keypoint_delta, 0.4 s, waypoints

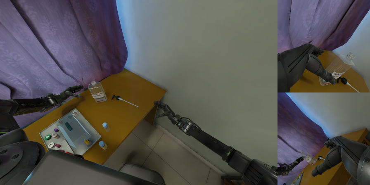R 107 526 324, -100 -3 5, 5 -9 99, 81, tips 13 -10 103, 17 89 104, 3 89 105, -10 90 102, -23 86 86. L -403 511 459, 93 27 24, 24 1 -97, 81, tips 13 11 103, 18 -88 105, 3 -89 106, -11 -90 102, -24 -88 86. Base. Head 14 49. Camera 1398, 0 75 66, 100 0 0

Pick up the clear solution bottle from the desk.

R501500499499497504499500496t500499500i500500500m500500500r500500500l500499501 L504502503500497501500498501t500500501i500499500m501501500r500500500l500500500 B500500500 E499500
